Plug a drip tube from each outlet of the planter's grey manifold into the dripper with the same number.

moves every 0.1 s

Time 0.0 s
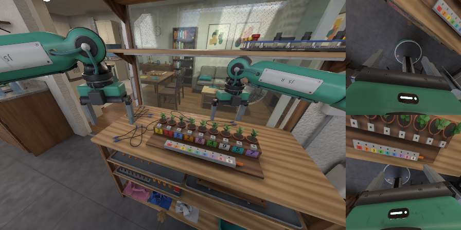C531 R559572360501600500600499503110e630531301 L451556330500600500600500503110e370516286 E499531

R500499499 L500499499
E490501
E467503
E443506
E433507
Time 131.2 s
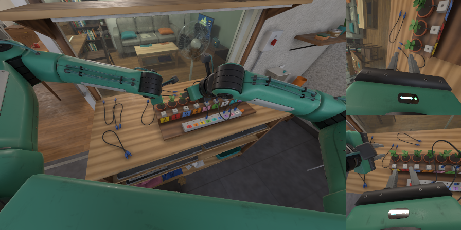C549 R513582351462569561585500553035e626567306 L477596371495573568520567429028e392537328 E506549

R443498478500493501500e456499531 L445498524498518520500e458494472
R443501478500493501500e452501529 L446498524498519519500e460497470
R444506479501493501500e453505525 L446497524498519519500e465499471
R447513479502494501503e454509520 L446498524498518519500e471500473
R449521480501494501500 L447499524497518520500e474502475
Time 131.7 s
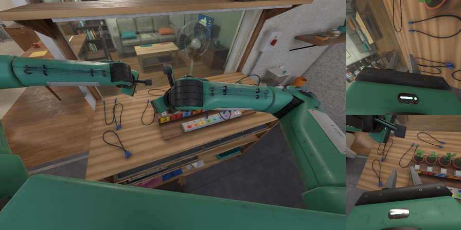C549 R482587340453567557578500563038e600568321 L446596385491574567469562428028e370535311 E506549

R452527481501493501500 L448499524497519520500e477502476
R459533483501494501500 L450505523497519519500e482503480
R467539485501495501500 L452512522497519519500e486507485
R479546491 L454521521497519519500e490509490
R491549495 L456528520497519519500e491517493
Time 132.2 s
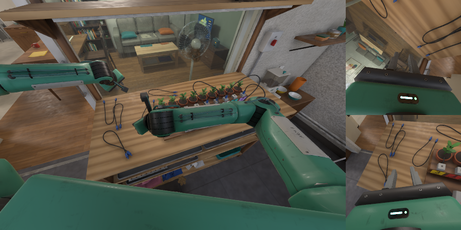C549 R463609333448566554572500569038e582581324 L418604398488575566427538444028e361538300 E506549

R498543497500499500500 L457531520497519520500e493520496
R500532498 L457533520497519519503e497517500
R501516499 L459533519497518518500e499516502
R501505499 L462535516497517517500e499519502
L472539512498512513500
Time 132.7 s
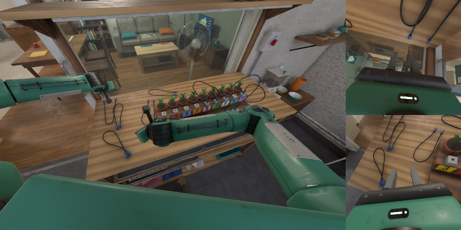C549 R463621333448566554571500570038e583590321 L395624409485575565404506471031e358548299 E506549

L482543507498508508500
L493539503499504504500
L499530500
L501515498
L502503498
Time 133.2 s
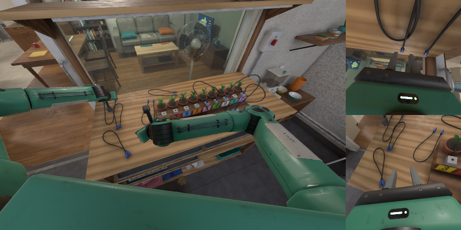C549 R463621333448566553571500570038e583590321 L392640410484574565403500476031e360555302 E506549

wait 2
R501499499
hold
R502499499
R503499499 L502498498
L503497498
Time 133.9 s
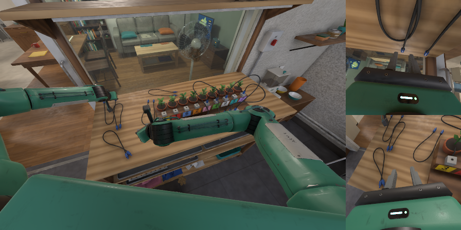C549 R463621333448566553571500570038e583590321 L392640410484575565403500476031e360555303 E506549

hold
hold
L498505510500500500495
L496510519499500500494
R502500499 L497512516
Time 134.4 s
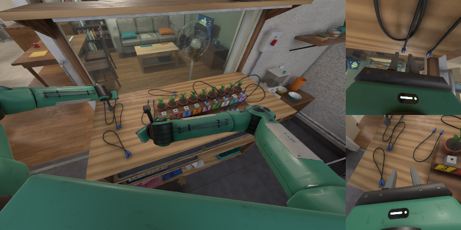C549 R463621333448566554571500570038e583590321 L391642415484575564403500476025e363556306 E506549

L499511508
R501499498 L499508501
L500504499
L500502498
hold
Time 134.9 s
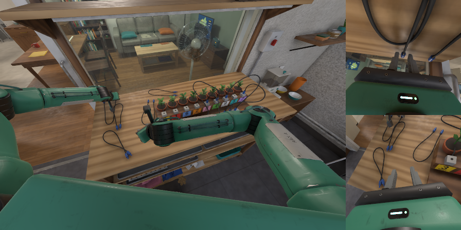C549 R463621333448566553571500570038e583590321 L391647417484575564403500476025e365558309 E506549

L501499499
L501498499500500500475
hold
hold
hold
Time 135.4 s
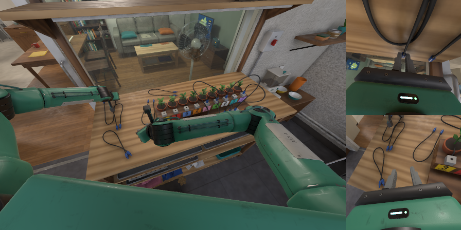C549 R463621333448566553571500570038e583590321 L391647417484575564403500476011e365558309 E506549

hold
hold
L501487497
L503473495501499499500
L507459489503496496500e489484486
L510451483504494493500e487483483
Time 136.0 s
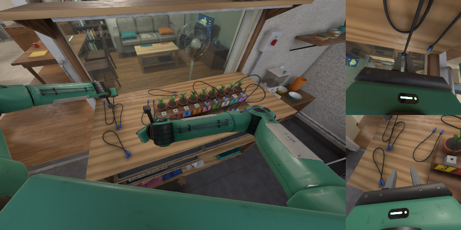C549 R463621332448566553571500570038e583590321 L393634414485574566404505472011e362554304 E506549

L513448478505492492500
L515449474506490491500
L516448473507489491500
L516448473508489491500
L517448473508489490500
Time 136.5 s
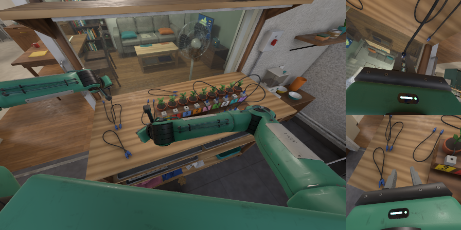C549 R463621333448566553571500570038e583590321 L400606400484567572414526457011e353549291 E506549

L518448473508489490500
L520449473509490488500e493493485
L522451473510492486500
L527453472511493484500
L531456472511494482500
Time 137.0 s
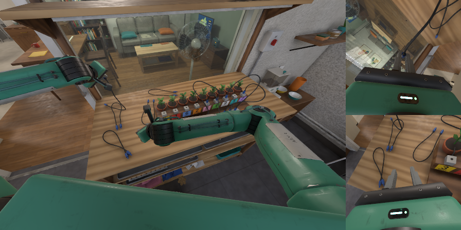C549 R463621333448566553571500570038e583590321 L413579385488557581432555451011e348547281 E506549

L533457473510496481500
L534458474508498481500
L532461476505499482500
L528465478503500484500
L524472481499502486500e501490499
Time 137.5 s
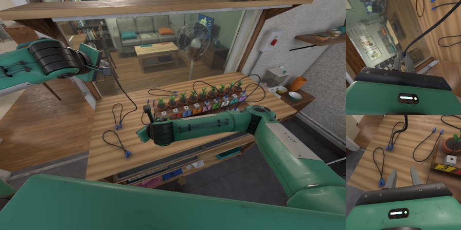C549 R463621333448566553571500570038e583590321 L429559372503549587457579457011e347545279 E506549

L519477485495503487500
L516481488491503489500
L514484489489503490500
L511487491490503492500
L508490493493502494500
